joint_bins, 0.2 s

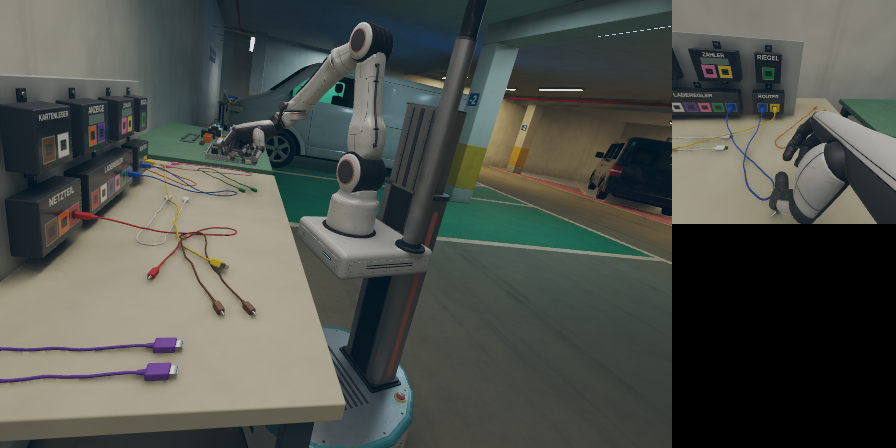R joints 81 5 124 -101 -67 126, 328 -375 955, 34 39 -86, 80 -60 4, 10, tips 24 44 155, 25 89 157, 9 62 105, -14 57 94, -30 56 85. Torso joints 448. Base. Camera 654 871 1210, -50 -81 -31, -86 47 18

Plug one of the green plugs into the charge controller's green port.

136 157 95 120 84 124 19 128 128 128 128 128 128 128 128 128 128 128 128 128 128 128 128 128 128 128
